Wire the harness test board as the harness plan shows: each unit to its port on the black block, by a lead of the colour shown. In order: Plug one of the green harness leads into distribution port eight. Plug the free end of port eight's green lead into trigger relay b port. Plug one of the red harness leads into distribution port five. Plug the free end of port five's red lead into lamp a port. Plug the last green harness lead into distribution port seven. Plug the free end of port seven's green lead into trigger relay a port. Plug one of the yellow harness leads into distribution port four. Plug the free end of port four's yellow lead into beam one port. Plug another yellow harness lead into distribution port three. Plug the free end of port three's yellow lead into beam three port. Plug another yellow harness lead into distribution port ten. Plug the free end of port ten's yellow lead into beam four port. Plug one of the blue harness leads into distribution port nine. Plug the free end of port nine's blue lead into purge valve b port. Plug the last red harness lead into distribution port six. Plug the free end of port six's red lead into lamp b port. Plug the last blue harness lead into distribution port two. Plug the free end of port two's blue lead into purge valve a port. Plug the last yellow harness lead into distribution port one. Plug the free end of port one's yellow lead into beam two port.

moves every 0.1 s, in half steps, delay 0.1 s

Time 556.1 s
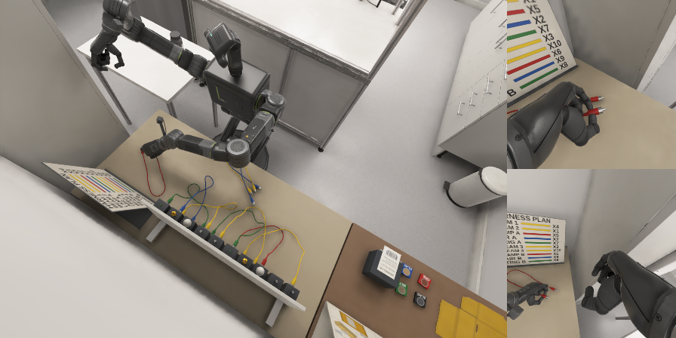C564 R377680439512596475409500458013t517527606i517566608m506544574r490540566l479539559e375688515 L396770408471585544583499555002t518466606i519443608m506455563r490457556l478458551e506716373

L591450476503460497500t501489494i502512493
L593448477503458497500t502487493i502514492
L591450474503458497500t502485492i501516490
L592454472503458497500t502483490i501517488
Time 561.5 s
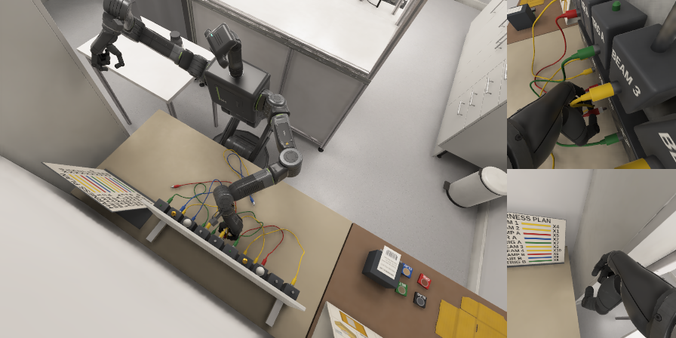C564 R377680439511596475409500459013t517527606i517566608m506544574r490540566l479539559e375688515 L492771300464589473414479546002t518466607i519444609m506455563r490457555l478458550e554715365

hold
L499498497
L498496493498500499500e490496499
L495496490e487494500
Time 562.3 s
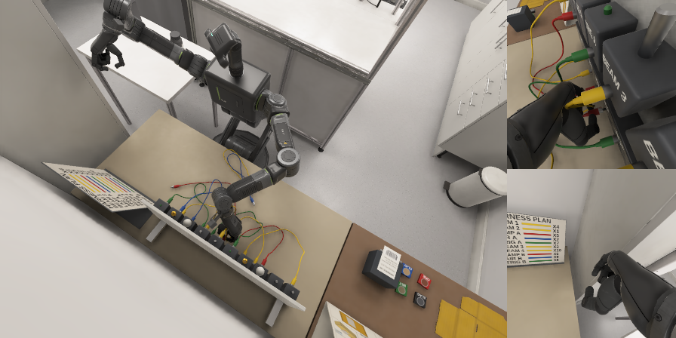C564 R377680439511596475409500458013t517527606i517566608m506544574r490540566l479539559e375688515 L490770298464589472413480546002t517466607i519444609m506455563r490457555l478458550e552715365

Lt502485492i502515490
L497498497t503483491i504516489
Lt503481489i504518487
Lt504480488i505520486
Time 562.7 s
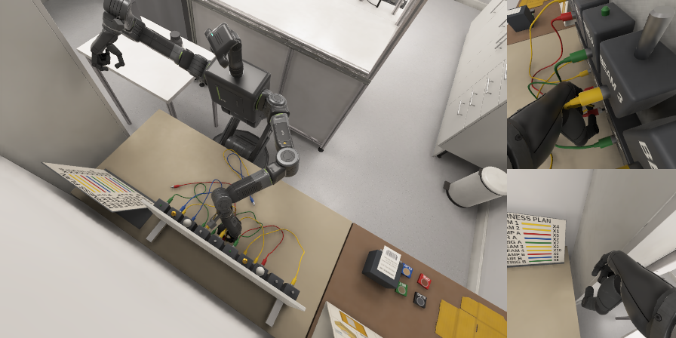C564 R377680439511596475409500458013t517527606i517566608m506544574r490540566l479539559e375688515 L490770298464589472414480546002t516466607i518444609m506455563r490457555l478458550e551715365

L498496495t504479487i505520485
L494496492
L493498489
L491498489
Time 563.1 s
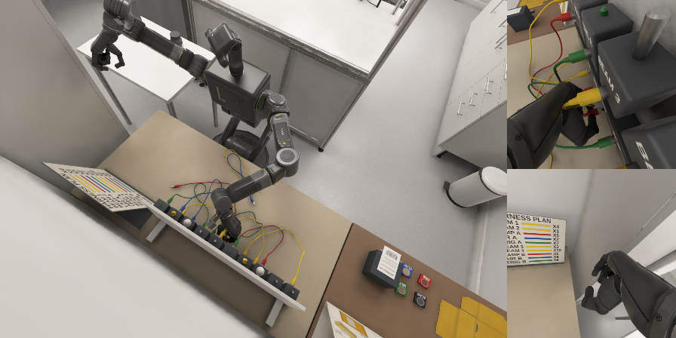C564 R377680439511596475409500458013t517527606i517566608m506544574r490540566l479539559e375688515 L490770297464589472413480546002t516466606i518443609m506455563r490457555l478458550e550715365

L489498488
L488496485
hold
hold
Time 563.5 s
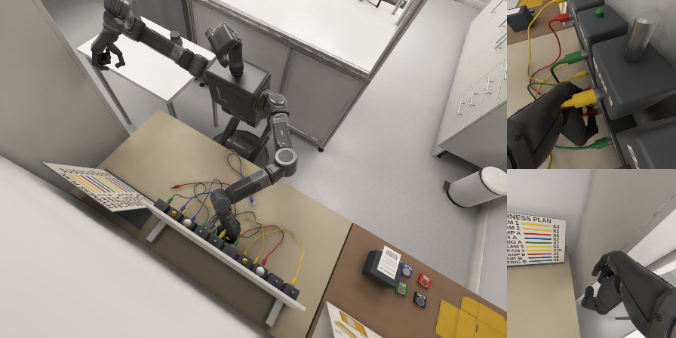C564 R377680439511596475409500458013t517527606i517566608m506544574r490540566l479539559e375688515 L489770296464589472413480546001t515466606i518443609m506455563r490457555l478458550e549715364

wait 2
L496498494l500500501
L497498497t504485492i503514490m500500503r500501502l501501502
L500498500t503497499i501501496m500501506r500502506l501501504
L501498503t502505501i499492498m500502508r500501506l501502507
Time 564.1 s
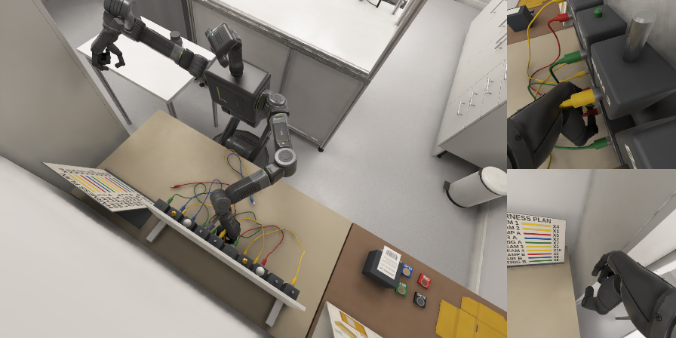C564 R377680439511596475409500459013t517527606i517566608m506544574r490540566l479539559e375688515 L489770296464589472413480546001t516466606i519443609m506455564r490457557l478458551e549715364

Lt502508502i499490499m500501508r500501504l500501504
L502494505t501508502i498491500m500500506r500500502
L511476517t500506500i498493501m500500502r500500502l500500502
L522456533500502500500t500503499i499495501m500500501r500500502
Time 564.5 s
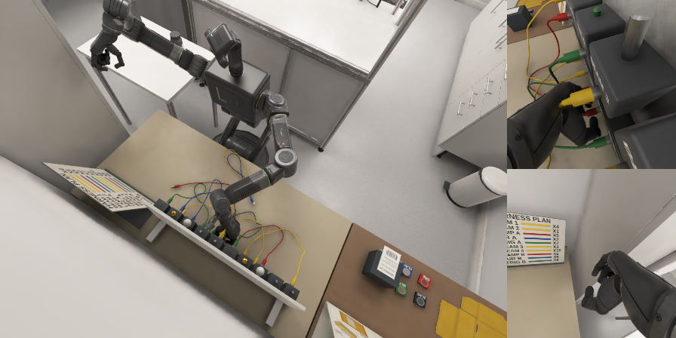C564 R377680439511596475409500459013t517527606i517566608m506544574r490540566l479539559e375688515 L489770296464589472414480546013t518473608i517434607m506457574r490458562l478460556e551715364

L536436555t500501498i499498501r500500502
L549430574500502500500t500496498i500502499r500501502l501501501
L554430584500504500500t500491497i501508497m500499498r500501500l501501499
L550432587t501486495i503513494m500500497r500500497l501500498
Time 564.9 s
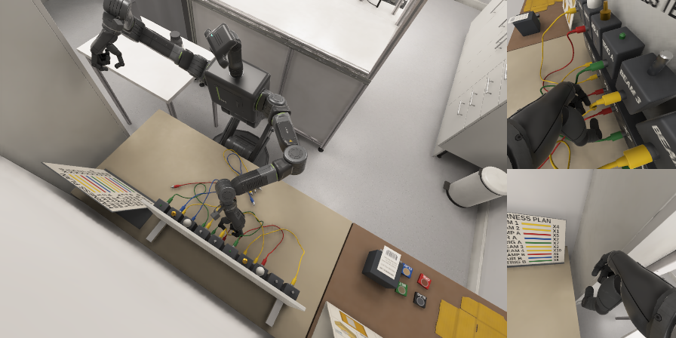C564 R377680439511596475409500458013t517527606i517566608m506544574r490540566l479539559e375688515 L496759307463589472414480547014t518473606i517432607m506457574r490459565l479460559e564709368

L525440587499510497500t500501500i500500501m500500501r500501501l500500501
L493450587496518499500t500499500i500502500m500500501r500500501l500500501
L454472586494528498500t499508503i498494503m500500502r500500502l500500502e500478506
L425492582492532499500r500500501l500500501
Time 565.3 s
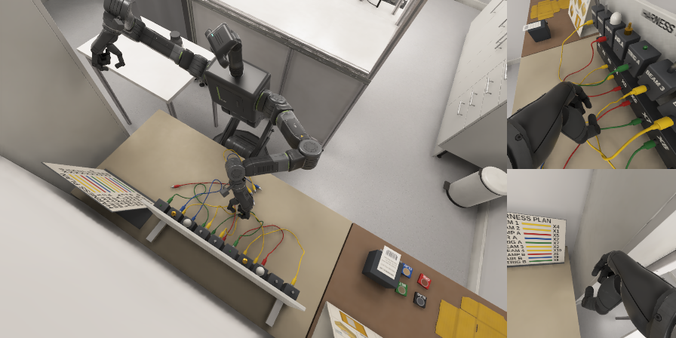C564 R377680439511596475409500459013t517527606i517566608m506544574r490540566l479539559e375688515 L499749323462588473418481555006t518467604i518438606m506457573r490460565l479461559e571706371

L407504580490536499500
L405508579490536499500i500499501
L406508578490536499500
L408510578490536499500
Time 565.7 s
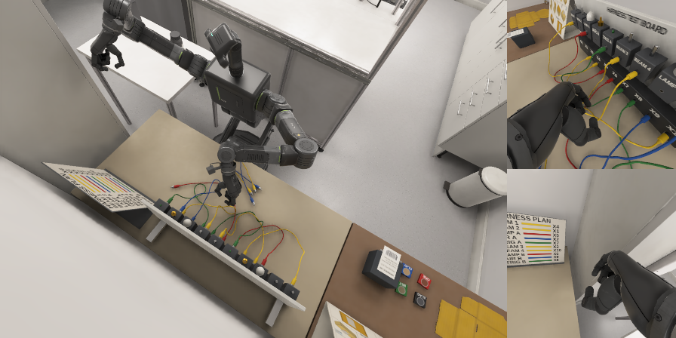C564 R377680439511596475409500459013t517527606i517566608m506544574r490540566l479539559e375688515 L481749338457587476433486573012t517472606i517434608m506457574r490460566l478461560e561704369

L408508578489538501500e431488491
L408508576489538501500e427488496
L406510576489538501500e425488497
L405512573489536501500
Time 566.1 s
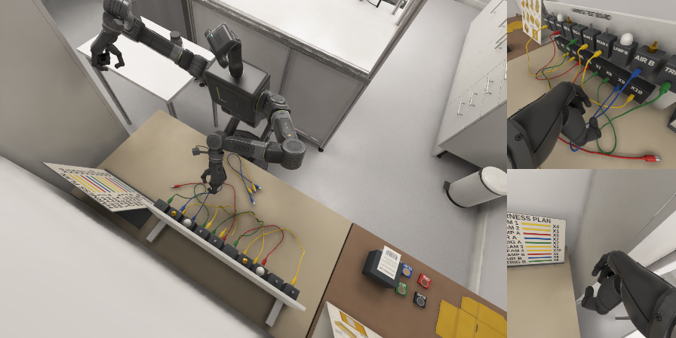C564 R377680439511596475409500459013t517527606i517566608m506544574r490540566l479539559e375688515 L463751353452586481452493587012t517473606i518434608m506457574r490460566l478461560e548701367

L406522565490534499500
L409536549492532499500
L424558518494522500500
L441578492497512501500
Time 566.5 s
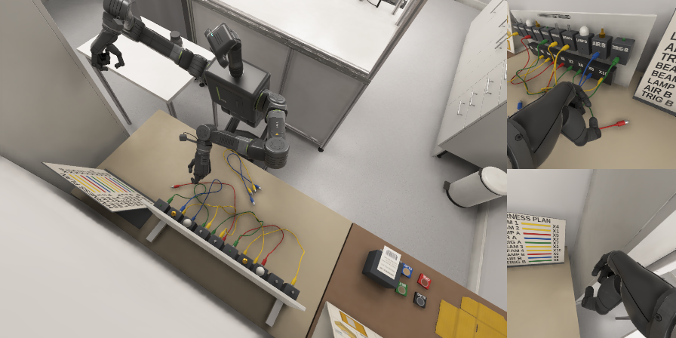C564 R377680439511596475409500459013t517527606i517566608m506544574r490540566l479539559e375688515 L445757364450585486472499596012t517473606i518434608m506457574r490460566l478461560e533704367

L460574480
L472558484499502502500
L486530493
L494514498
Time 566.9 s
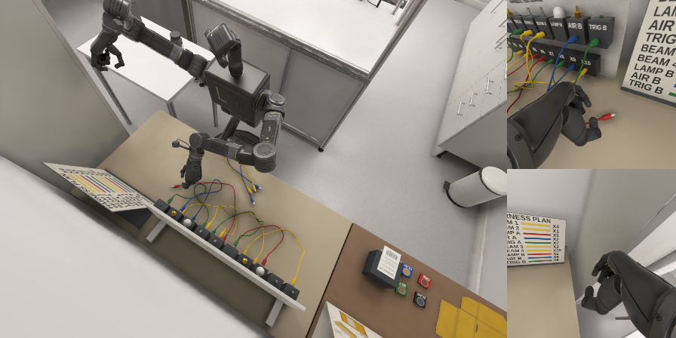C564 R377680439511596475409500459013t517527606i517566608m506544574r490540566l479539559e375688515 L436770361449585488476500597012t517473606i518434608m506457574r490460566l478461560e527711367

hold
hold
hold
hold
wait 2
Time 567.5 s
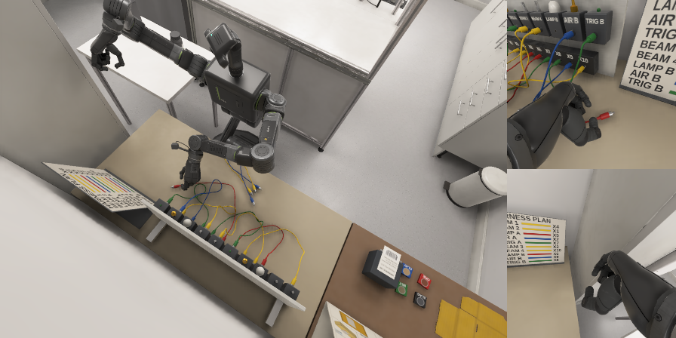C564 R377680439511596475409500459013t517527606i517566608m506544574r490540566l479539559e375688515 L436771361449585487476500597012t517473606i518434608m506457574r490460566l478461560e526712367

L504496499
hold
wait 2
L491514497
L479528493500498500500
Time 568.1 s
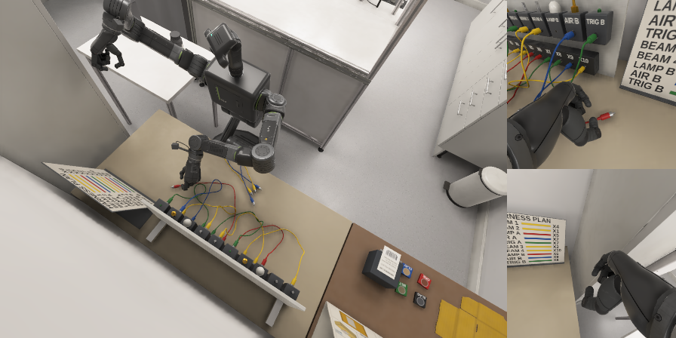C564 R377680439511596475409500459013t517527606i517566608m506544574r490540566l479539559e375688515 L436771361449585487476500597012t517473606i518434608m506457574r490460566l478461560e526712367

L471542492
L471542492
L479540495
L489534496
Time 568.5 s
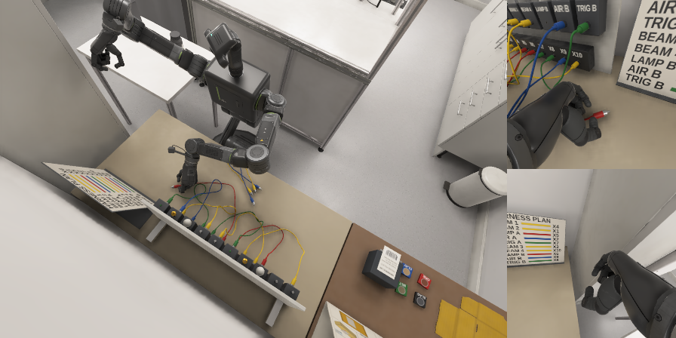C564 R377681439511596475409500459013t517527606i517566608m506544574r490540566l479539559e375688515 L430778359449585487475500597012t517473606i518434608m506457574r490460566l478461560e520717367

L496520499497498501500
hold
L502500501
Lt500500501
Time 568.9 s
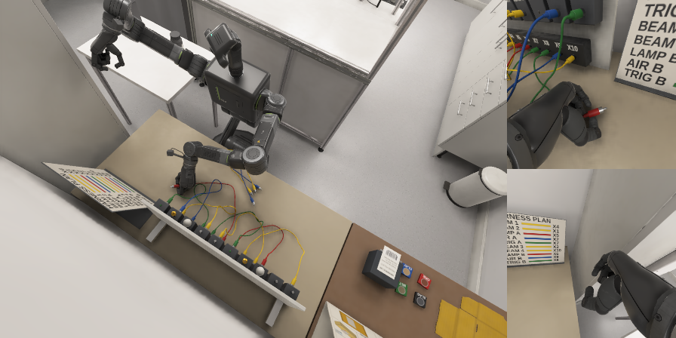C564 R377680439511596475409500458013t517527606i517566608m506544574r490540566l479539559e375688515 L429782359449585486474501597012t517472606i518434608m506457574r490460566l478461560e519719368

hold
hold
L502498501
hold
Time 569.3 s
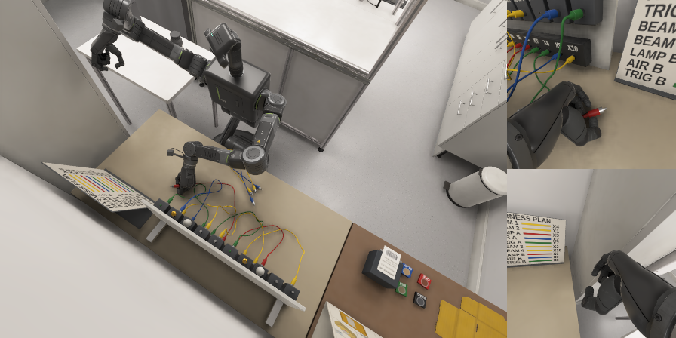C564 R377680439511596475409500459013t517527606i517566608m506544574r490540566l479539559e375688515 L429782359449585486474500597012t518472606i518434608m506457574r490460566l478461560e519719368

hold
Lt500495500i500505500
hold
Li501505500
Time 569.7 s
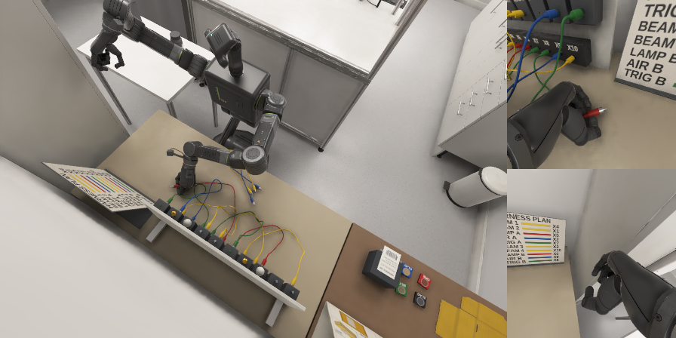C564 R377680439511596475409500459013t517527606i517566608m506544574r490540566l479539559e375688515 L429782359449585486474500597007t518469606i518437608m506457574r490460566l478461560e519719368

Li501505500
Lt500499500i501505500
Lt500501500i500501500
Lt500494497i501508496m500500499r500500499l501500499
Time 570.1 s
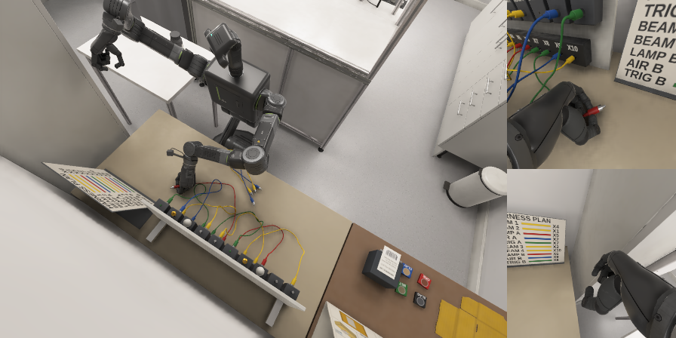C564 R377680439511596475409500459013t517527606i517566608m506544574r490540566l479539559e375688515 L429782359449585486474501597004t518468606i519441608m506457574r490460566l478461560e519719368

Lt501486492i502514491m500500497r500500497l501500497
Lt502485492i503515491
L502496501t501490496i501510495m500500497r500500497l501500497
L502492501t501492497i498508496m500500497r500500497l501500498
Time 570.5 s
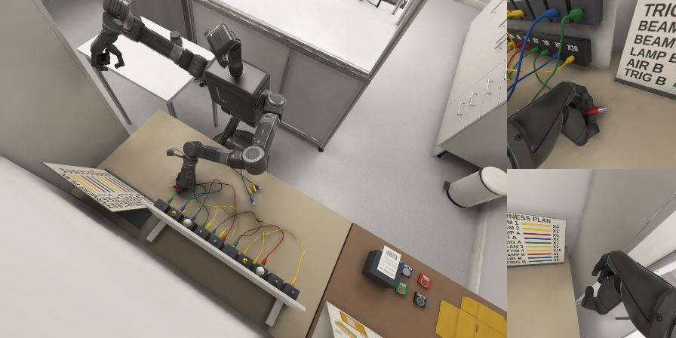C564 R377680439511596475409500459013t517527606i517566608m506544574r490540566l479539559e375688515 L429782359449585486474501597001t517466605i520443607m506457571r490460563l479461557e519719368

L504486501m500500497l501500498
L504476501i500509495m500500497r500500497l500500498
L502468501
L503464499m500500497r500499497l500500498
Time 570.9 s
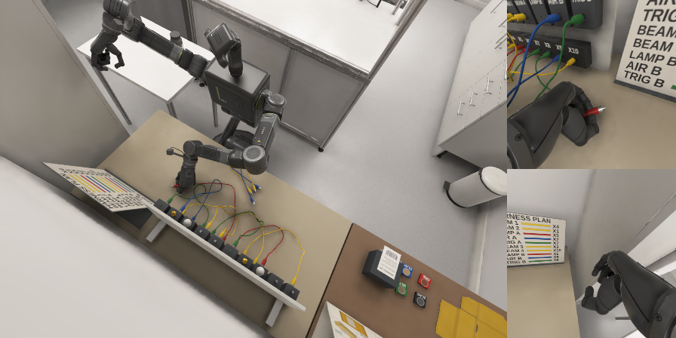C564 R377680439511596475409500459013t517527606i517566608m506544574r490540566l479539559e375688515 L429778359449585486474501597001t517466606i518443608m506457567r490460559l479461554e519717368

L503466499
L503470499
L502482501m500499498r500499498l500499499
L502490501
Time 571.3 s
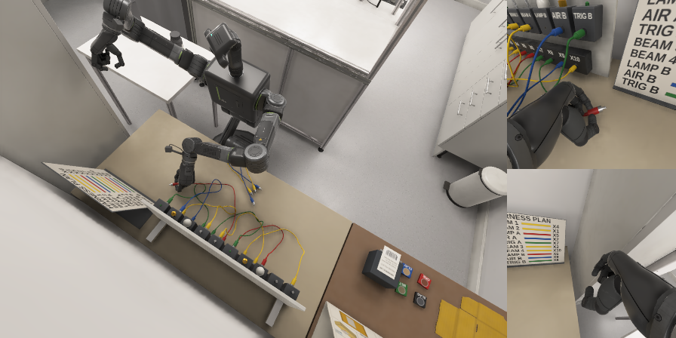C564 R377680439511596475409500459013t517527606i517566608m506544574r490540566l479539559e375688515 L429773359449585486474501597001t517466606i518443608m506456565r490459557l479460552e520714368

hold
Lm500499499r499498499l500499499
hold
hold
L513476517e504482501
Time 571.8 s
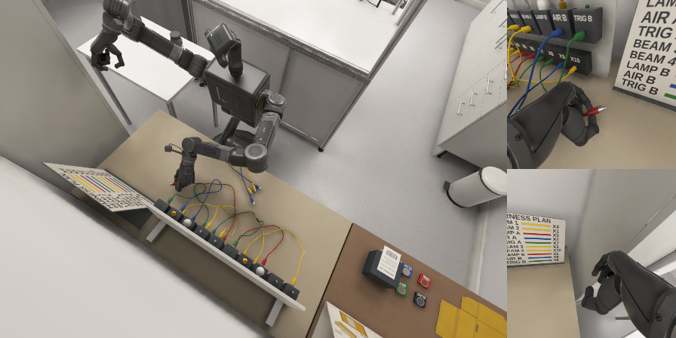C564 R377680439511596475409500459013t517527606i517566608m506544574r490540566l479539559e375688515 L429773359449585486474501597002t517466606i518443608m506455563r490457556l478459551e520714368

L523450531500498500500e509464503
L541418540502492501500e521444505
L553406535504484499500t502490494i502511494e528444505
L570410511507474498500t502488493i503512493
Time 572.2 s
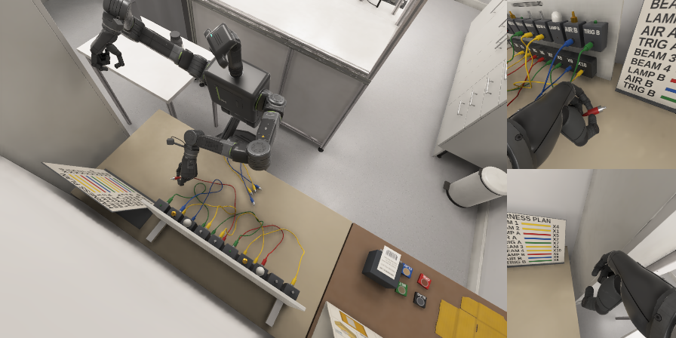C564 R377680439511596475409500458013t517527606i517566608m506544574r490540566l479539559e375688515 L435760365449585484470500595002t517466606i518443608m506455563r490457556l478459551e524705368

L579428479510464495500t502486492i503514492
L581448450510458495500t502484491i503516490
L578462434512456496500t503483490i504517489
L576474427511458498500t503482489i504518488l500499500
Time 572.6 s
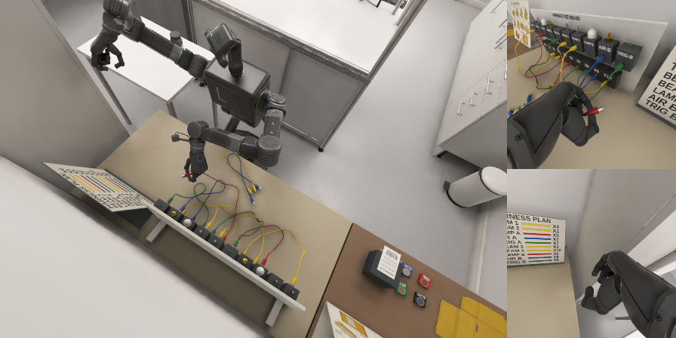C564 R377680439511596475409500458013t517527606i517566608m506544574r490540566l479539559e375688515 L450750358456587478447495585002t517466606i519443607m506455563r490457556l478459551e532700368

L575476424511456498500t503483491i503516490e541488497
L575478424510456495500t502488494i503512493m500500499l500499499e536474506
L573478424510456495500t501492497i501508496r500499499e529472508
L568484420510458495500e523476508
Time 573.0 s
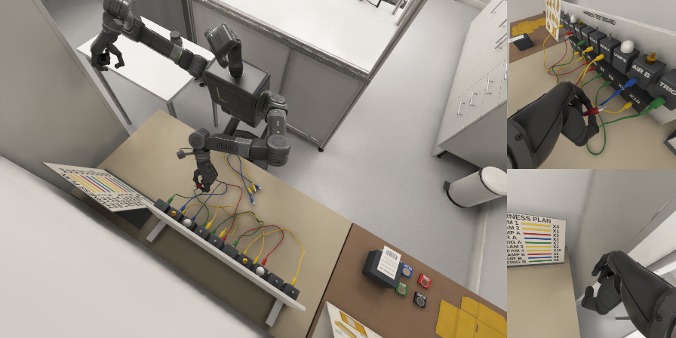C564 R377680439511596475409500458013t517527606i517566608m506544574r490540566l479539559e375688515 L464746343465590473425491566002t517466606i518443608m506455562r489457555l477458550e540697369

L558494418510460497500t501492496i502509495e510480508
L520502412505472498500l501501501
L478506410503486499500
L459506422t502491495i502510494m500500501r500501501
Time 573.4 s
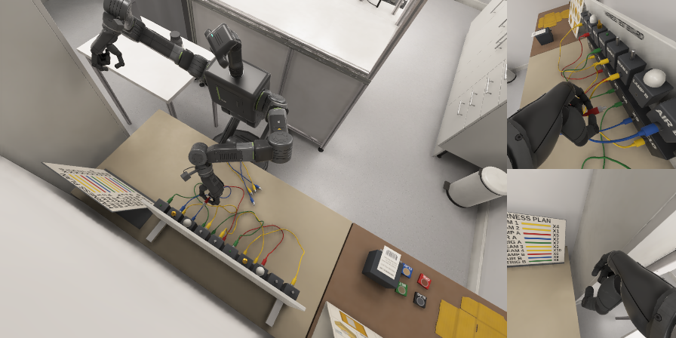C564 R377680439511596475409500459013t517527606i517566608m506544574r490540566l479539559e375688515 L469746326472592471414489550002t517466606i519443608m506455562r490456555l478458551e537695369

L464502443t502489494i502511493
L479498469t502487493i502513492
L492496487t502485492i503515491
Lt501489494i502511493m500500499r500499499
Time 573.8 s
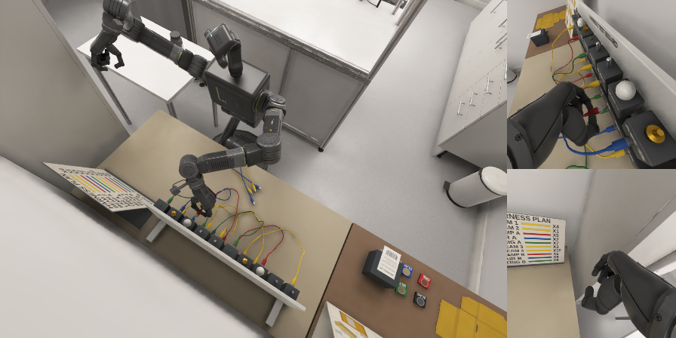C564 R377680439511596475409500459013t517527606i517566608m506544574r490540566l479539559e375688515 L464746319472592472414489549002t518466606i520443608m506455563r490457556l478458551e530697370

Lt501492496i500509495
hold
hold
Lm500500501
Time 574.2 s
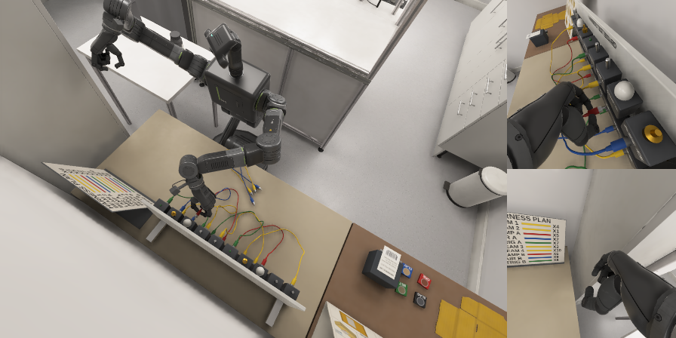C564 R377680439511596475409500459013t517527606i517566608m506544574r490540566l479539559e375688515 L464746318472592471414489550002t518466606i518443608m506455562r490456555l478459551e530698370

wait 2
L499498496503500499500
L495496490508500496500
L492496487
L492496487505500498500
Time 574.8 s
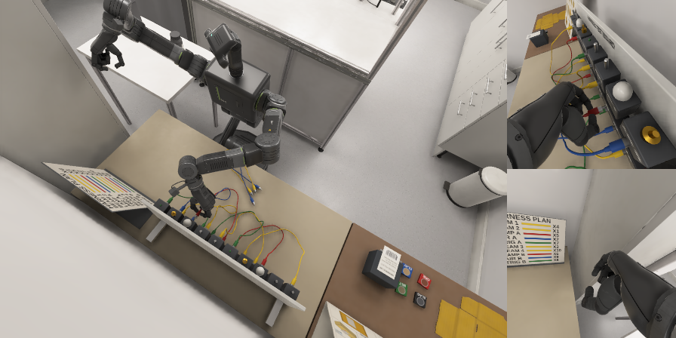C564 R377680439511596475409500459013t517527606i517566608m506544574r490540566l479539559e375688515 L463746317474593474414489549002t518466606i518443608m506455563r490456555l478459551e527698370

L494498487
L493496489
L496496492t501491495i502510494
Lt502489495i503512493
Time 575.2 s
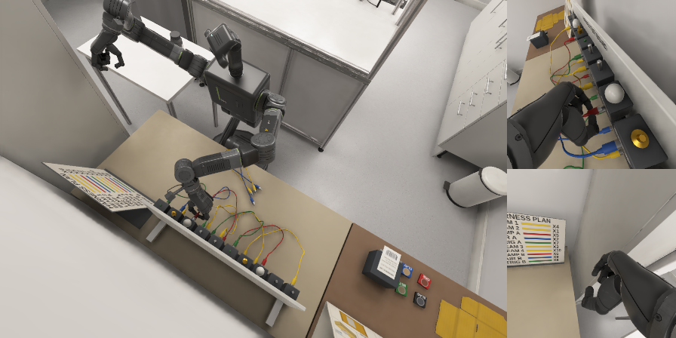C564 R377680439511596475409500458013t517527606i517566608m506544574r490540566l479539559e375688515 L462746315474593475413489549002t517466606i518443608m506455563r490456555l478459551e524699370

Lt502487493i503513491
Lt502485492i503515490
Lt503483491i504517489
L499498496t503482489i504518487
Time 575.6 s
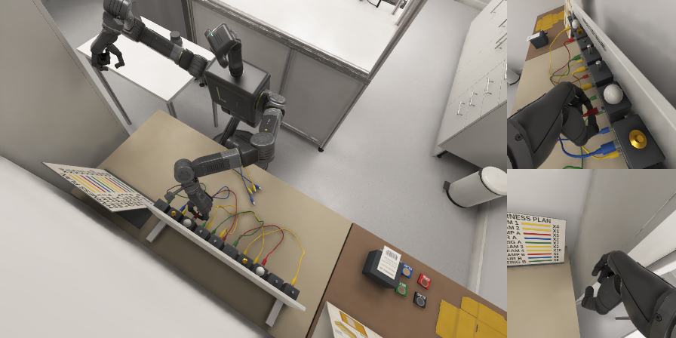C564 R377680439511596475409500458013t517527606i517566608m506544574r490540566l479539559e375688515 L462746315474593475413489549002t517465606i519443608m506455563r490456555l478459551e524699370

L496498492
L495498490t503482490
L494498487
L493498485
